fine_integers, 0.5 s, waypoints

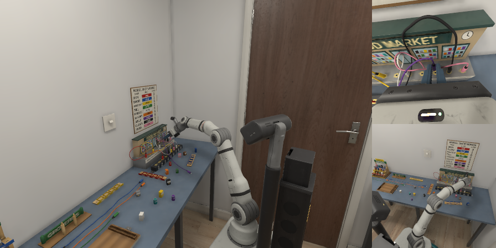R 770 -161 124, 75 21 -63, 26 -96 -1, 10. Base. Camera -205 836 622, 59 -76 -27, -79 -61 -1
77014,-16095,12414,-27041,-3537,-12900,1039,0,0,0

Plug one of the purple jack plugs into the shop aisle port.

77007,-16126,11888,-27061,-3553,-12883,23,15,1,0
